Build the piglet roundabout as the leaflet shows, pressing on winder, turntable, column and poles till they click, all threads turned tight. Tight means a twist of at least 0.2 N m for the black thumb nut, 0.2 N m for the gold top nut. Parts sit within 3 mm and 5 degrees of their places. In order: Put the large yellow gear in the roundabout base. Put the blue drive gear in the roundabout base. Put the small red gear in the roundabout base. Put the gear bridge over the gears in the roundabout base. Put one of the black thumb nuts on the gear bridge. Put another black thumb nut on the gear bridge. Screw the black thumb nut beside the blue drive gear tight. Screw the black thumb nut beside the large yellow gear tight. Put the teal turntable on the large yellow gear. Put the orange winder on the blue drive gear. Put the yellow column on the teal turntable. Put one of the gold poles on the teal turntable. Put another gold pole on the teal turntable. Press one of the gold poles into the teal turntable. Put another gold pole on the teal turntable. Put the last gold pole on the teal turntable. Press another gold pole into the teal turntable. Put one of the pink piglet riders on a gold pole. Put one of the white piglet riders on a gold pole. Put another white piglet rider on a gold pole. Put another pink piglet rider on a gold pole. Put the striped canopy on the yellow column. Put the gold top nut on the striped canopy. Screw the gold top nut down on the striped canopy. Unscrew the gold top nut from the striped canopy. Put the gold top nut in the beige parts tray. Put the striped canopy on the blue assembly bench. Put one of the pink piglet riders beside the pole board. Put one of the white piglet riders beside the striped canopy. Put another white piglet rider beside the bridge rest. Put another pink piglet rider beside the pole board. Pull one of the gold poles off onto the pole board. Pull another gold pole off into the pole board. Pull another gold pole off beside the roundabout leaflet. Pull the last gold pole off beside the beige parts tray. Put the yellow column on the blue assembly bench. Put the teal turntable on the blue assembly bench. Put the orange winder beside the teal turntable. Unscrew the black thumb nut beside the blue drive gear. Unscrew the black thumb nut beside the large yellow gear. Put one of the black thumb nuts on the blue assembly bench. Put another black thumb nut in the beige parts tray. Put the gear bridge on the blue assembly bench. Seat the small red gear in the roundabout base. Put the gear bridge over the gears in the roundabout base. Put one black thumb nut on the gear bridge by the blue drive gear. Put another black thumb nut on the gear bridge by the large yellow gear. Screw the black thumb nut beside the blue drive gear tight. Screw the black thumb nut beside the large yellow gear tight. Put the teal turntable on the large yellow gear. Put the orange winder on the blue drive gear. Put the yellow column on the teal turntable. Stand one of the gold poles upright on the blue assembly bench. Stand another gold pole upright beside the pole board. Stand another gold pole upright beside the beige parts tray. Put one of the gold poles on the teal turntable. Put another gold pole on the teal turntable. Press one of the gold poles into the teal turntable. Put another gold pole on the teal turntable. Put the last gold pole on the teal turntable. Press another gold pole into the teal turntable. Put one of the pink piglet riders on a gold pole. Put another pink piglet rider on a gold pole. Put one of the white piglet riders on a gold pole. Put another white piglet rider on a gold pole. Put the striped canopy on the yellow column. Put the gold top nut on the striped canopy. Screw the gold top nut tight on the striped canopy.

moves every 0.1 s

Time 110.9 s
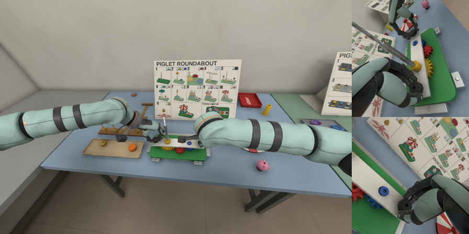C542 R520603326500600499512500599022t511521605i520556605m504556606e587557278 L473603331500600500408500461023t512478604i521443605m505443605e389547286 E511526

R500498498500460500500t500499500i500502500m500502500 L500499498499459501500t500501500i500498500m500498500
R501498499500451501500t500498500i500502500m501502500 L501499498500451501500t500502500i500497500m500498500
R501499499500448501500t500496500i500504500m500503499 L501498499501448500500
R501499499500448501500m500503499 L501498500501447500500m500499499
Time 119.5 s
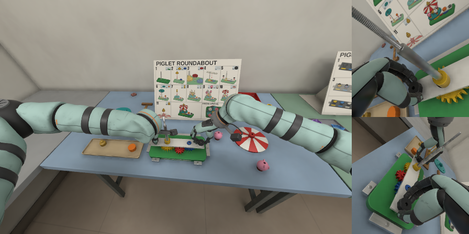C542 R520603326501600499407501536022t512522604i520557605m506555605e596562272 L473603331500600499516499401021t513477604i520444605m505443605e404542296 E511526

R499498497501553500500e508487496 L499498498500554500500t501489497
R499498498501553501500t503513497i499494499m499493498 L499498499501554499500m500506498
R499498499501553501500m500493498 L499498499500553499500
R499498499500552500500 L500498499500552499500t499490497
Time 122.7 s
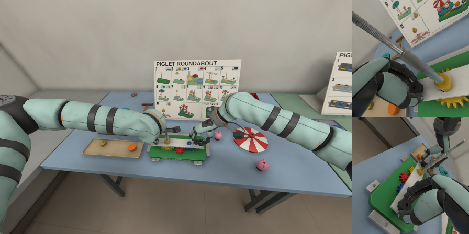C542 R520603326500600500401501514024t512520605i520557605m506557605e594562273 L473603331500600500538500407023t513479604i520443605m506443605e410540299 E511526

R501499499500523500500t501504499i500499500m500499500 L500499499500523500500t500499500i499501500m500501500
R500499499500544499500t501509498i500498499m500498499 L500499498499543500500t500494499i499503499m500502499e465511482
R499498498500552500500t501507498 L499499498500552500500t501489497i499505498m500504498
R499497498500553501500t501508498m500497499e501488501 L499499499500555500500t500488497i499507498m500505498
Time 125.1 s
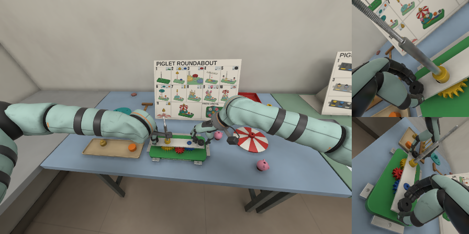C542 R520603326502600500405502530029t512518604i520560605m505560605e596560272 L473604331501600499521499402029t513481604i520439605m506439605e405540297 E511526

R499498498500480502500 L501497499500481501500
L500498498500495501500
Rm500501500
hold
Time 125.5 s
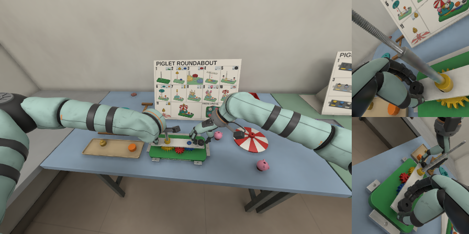C542 R520603326500600500401500513030t512518604i520560605m506561605e594561273 L473603331500600500538500407030t513482605i520439605m506439605e410539299 E511526

Rt501500500
Rt501502500i500498500m500498500 Lt500495500i500503500m500503500
Rt501504500i500496500m500495500 Lt500493500i500505500m500505500
R499498499 Li500505500m500505500
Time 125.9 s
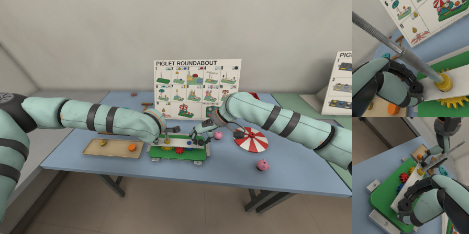C542 R520603326500600500401500513027t513520604i520559605m505559605e594561273 L473603331500600500538500407024t513479605i520442605m506442605e410539299 E511526

Rt500504500i500496500m500495500 Lt500498499i500501500m500501500
R500498499500503500500t500501500i499500500m500501500 L501499499500504501500t501493498i500502499m500502499
R500499499500519500500t500505499i499499500m500499499 L501499499500523500500t501488496i499505498m499504498
R500499499500535500500t500507499i499499500m500498499 L500498499500543500500t501486496i499506498m499506497
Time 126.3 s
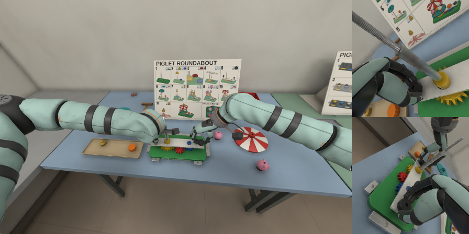C542 R519603326500600500403500526023t513521604i520557605m505557605e595560272 L473603331499600499523499403021t513477604i520444605m505443605e406540297 E511526

R500498499500542500500t501506499 L499498499500552500500t501489497i500504499m500505498e462509477
R500498498500543500500t502506498i500498499 L499498499500554500500t501488497i500505499m500506498
R499498498500542500500t503507498i500497499 L499498499500554499500
R499498499500541500500t503509498i500496499m500497499 L500499499500553499500
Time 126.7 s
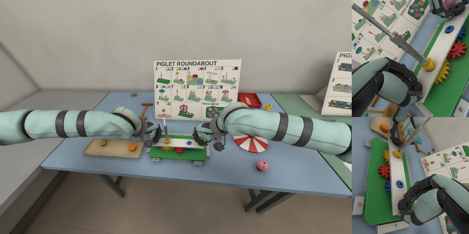C542 R520604326500600499438501579021t511522604i520556605m505556605e599553272 L473604331498600499446498416019t513476604i520444605m505443605e392543288 E511526

R499498499500541500500t503510498m500496499 L500498499500551499500
R499498499501540500500t504511498i499496499 L500498499500548499500
R499498499501541500500t504513497i499494498m499494498 L501498500500534498500
R499498499500542499500 L501498499500515498500
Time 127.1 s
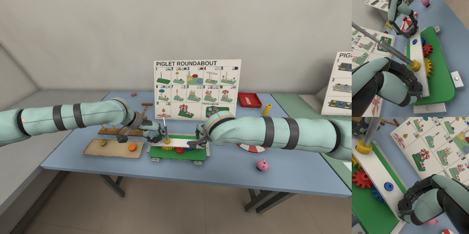C542 R520604326499600500496500600020t511523604i520555605m505555605e591550276 L473604331499600500405499468019t513476604i520444605m505444605e390544286 E511526

R500497499500530499500 L501498499
Ri499494499
R500498499500503499500 Lt499488496i499504499m501504498
hold
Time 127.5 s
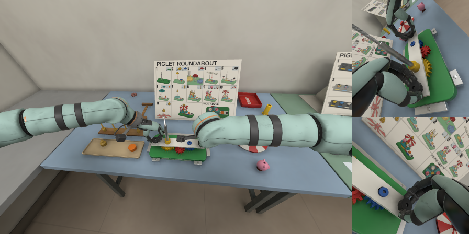C542 R520604326499600500523500597020t511523604i520555605m505555604e585547279 L473604331500600500404500471019t514476605i520444605m505444605e390544287 E511526

hold
R500498499500497500500t504512497 L501498499500497500500t499489497m500504499
R500498499500491500500t502505499i500498499m500498499 L501498499500491501500t500495499i500502500m500502500
R500498498500475500500t500499500i500501500m500501500 L501498499500476501500t501500500i500499500m499500500
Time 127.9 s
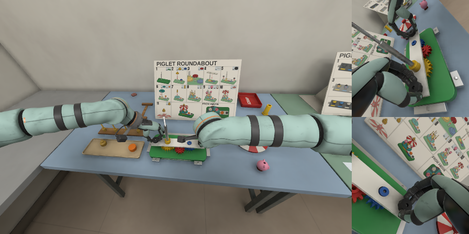C542 R520604326500600500517500599020t512522604i519555605m505555604e587548278 L473604331500600500406500465020t512477604i520444605m505443605e390544286 E511526

R500498498499460500500i500501500 L501498498500461501500t501501500m500499500
R500498499499452500500t499498500i500502500m500502500 L501499498501453501500t501502500i500498500m500498500
R500499499500448500500t500498500i500502500m500502500 L500498499501449500500t501502500i500498500m500498500
R501499499500447501500t500497500i500503500m500502500 L500497500501447499500t500503500i500497500m500498500
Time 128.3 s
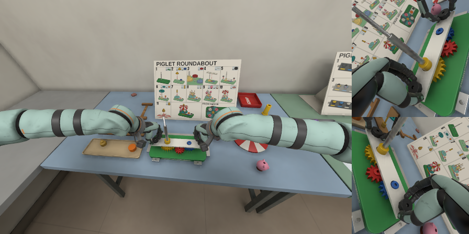C542 R519604326501600499450502587025t511520604i520558605m504558605e597553273 L473604331499600499449498414025t513479604i520442605m505441605e392542288 E511526

R501498500500448501500m500502500 L501498500501446500500e532498524
R501498500500448501500t500498500 L501499499501447501500t500503500i500499500
R501498500500449502500t501499500i500501500m501502500 L501498499501449502500t500502500
R500498499500465502500 L500497499501466502500
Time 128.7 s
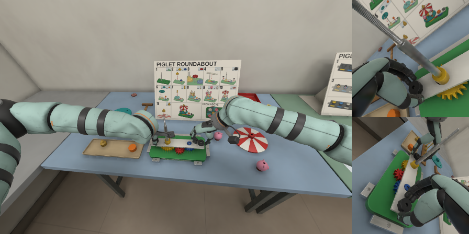C542 R520604327501600500403501526029t512518604i520560605m505560605e596559273 L473604331501600499526499404029t513482604i520440605m505440605e407540298 E511526

R499498498500486501500 L500497499501487502500i500499500
L499498498500497501500
hold
R500499499500500500500
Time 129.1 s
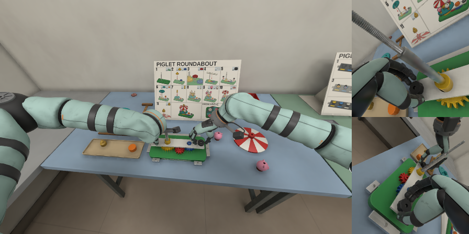C542 R520604326500600500401500514030t512518604i520560605m505561605e594560274 L473604331500600500538500407030t513482604i520439605m505440605e410538299 E511526

L501499499
Rt500504500i500496500m500496500 Lt500496500i500504500m500504500
Lt500495500m500505500
R500499499t500504500i500496500m500496500 Li500505500
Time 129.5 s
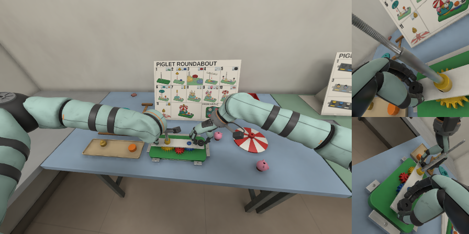C542 R520604326500600500401500514025t512520604i520558605m505558605e594560274 L473604331500600500538500407025t513479604i520442605m505442605e410539299 E511526

Rt501500500i500501500m500501500 Li500502500m500501500
R500499499500509500500t501504500i500499500m500499500 L500499499500508500500t500497499i499501500m500502499
R501499499500530499500t501509498i500497499m500497499 L500499499500529500500t500493498i499503499m500504498
R500498499500547499500t501513496i500494498m500495498 L500499498500547500500t500491498i499504499m500504498
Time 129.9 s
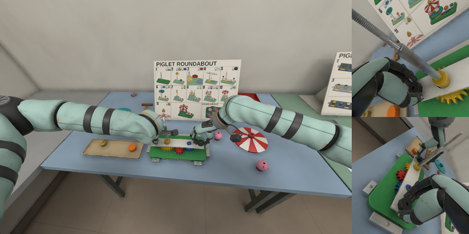C542 R520604326501600499406501535022t513522604i520557605m505556605e596558272 L473604331499600499518499402021t513478604i520443605m505443605e405541297 E511526

R499497498501552500500t501511497 L499499498500554500500t500490498m500505499e461507476
R499497498501553501500t502512497i499493499m500495499 L499498499500554500500t500490497i499504499m500506498
R499497499500553501500t503512497 L500499499500553499500t500490497i499505499
R499497499500551500500t504512497 L500499499499552499500t500489497i499506499m500508498
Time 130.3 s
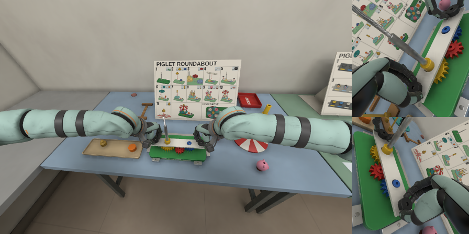C542 R520604326500600499460501591020t511523604i520555605m505555605e597550273 L473604331498600500441498419020t513476604i520444605m505444605e391542288 E511526

R499497499501549499500 L500498499500550499500
R499497499501546499500 L500498500500545498500
R499497499501530499500 L500498500500529498500
L501498499501511499500
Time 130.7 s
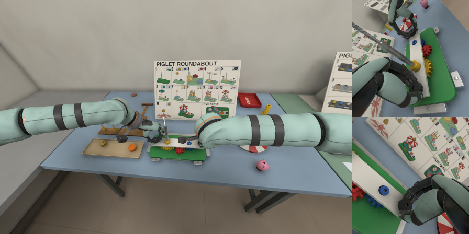C542 R520604326499600500521500598020t511523604i520555605m505555605e586545279 L473604331500600500405500468019t514477604i520445605m505445605e390543287 E511526

Rt506513497
hold
Rt505510498i499496499m500496499 Lt499490497i500504499m501505498
R499497499500497500500t501504499i500498499m500499499 L501498499500498500500t500496499i500501499m500502499
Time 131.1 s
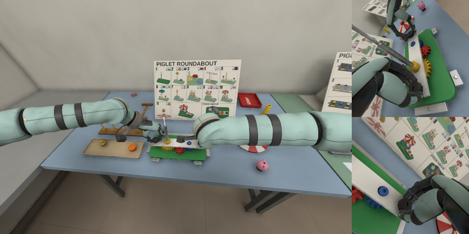C542 R520604326500600500522500598020t511522604i520555605m505555605e585545279 L473604331500600501405500470019t514477604i520445605m505445605e390543287 E511526

R499497499500493500500t499500500i500501500m500501500 L501498499500493500500t500501500i500499500m500499500
R499498499499478500500t499499500i500501500m500502500 L500499498500478501500t500501500i500498500
R500498499499461500500t500499500i500502500m500502500 L500499498500462501500t500501500i500498500m500498500
R501498499500452500500t500498500i500503500m500502500 L501499498500453500500t500502500i499498500m500498500
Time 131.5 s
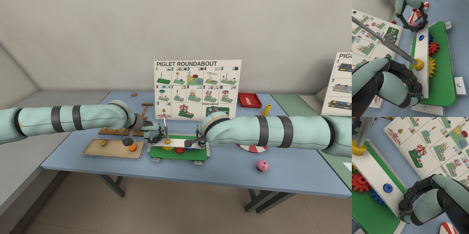C542 R520604326500600499489501599024t511521604i520557605m505557605e592549276 L473604331499600500419499441024t514479604i520443605m505442605e390541286 E511526

R501499499500449500500t500497500i500504500m500503500 L501498499500449500500t500503500i499497500m500497500
R501499499500447501500t500496499 L501498500501447500500
R501498500500447501500t501498500i500502500 L500498500502447500500e531498523
R501498501500448501500m500501500 L500498500501447500500m500499500
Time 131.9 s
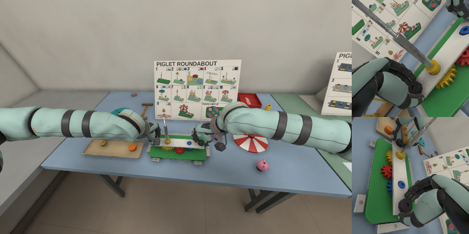C542 R520604326501600499422502562030t511517604i520560605m505560605e599553272 L473604331500600499485499401029t514481604i519440605m505440606e398540293 E511526

R501498500500448501500 L501498499500448501500t499501500i501499500
R500498499500463502500t501500500 L501497499501464502500
R499498498500484502500 L500497498501485502500
Rt501500500 Lm501500500
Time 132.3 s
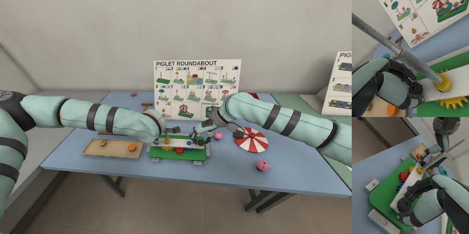C542 R519604326500600500401500514031t512517604i520561605m505561605e594559273 L473604331500600500537500407030t513482604i520439605m505439606e410537299 E511526

L500498498
hold
hold
Rt500504500i500496500m500496500 Lt500497500i500504500m500505500
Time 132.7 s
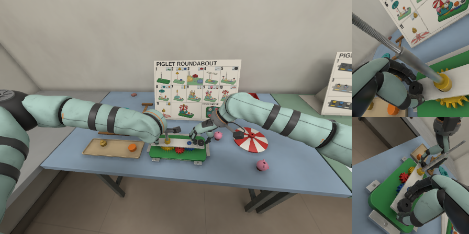C542 R520604326500600500401500513031t512517604i520561605m505561605e594559274 L473604331500600500537500407030t513482604i520439605m506439606e411537299 E511526

R501498499t500505500i500495500m500495500 L499498499t500496500i500505500m500506500
Ri500495500m500495500 Lt500496500i500505500m500506500
R500498499500504499500t500504500i500496500m500496500 L500499498500503500500t500496500i500504500
R500499499500523499500t500501500i500499500m500499500 L500499498499522500500t500499500i500501500m500502499
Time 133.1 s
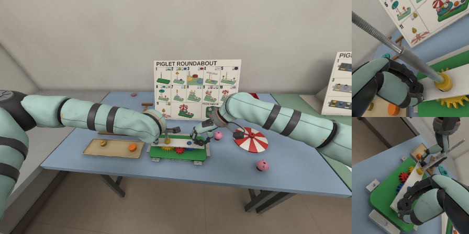C542 R520604326500600500401500516023t512521604i520556606m505556605e595558274 L473604331500600500536500407023t513479604i520444605m506444606e410537299 E511526

R501499499500543499500t501506499i500497499m500497499 L500499499499543500500t500494499i499503499m499505498
R500498498500552500500t502511497i499494498m500496498 L500499499500553499500t500489497i499505498m499507497
R499498497501554501500t502512497i499493498m500495498 L500499498500555499500t500488496i499506498e465504476
R499498498501553500500t503513497i499492498m500493498 L500499498500554500500t500487497i499507499m500508498
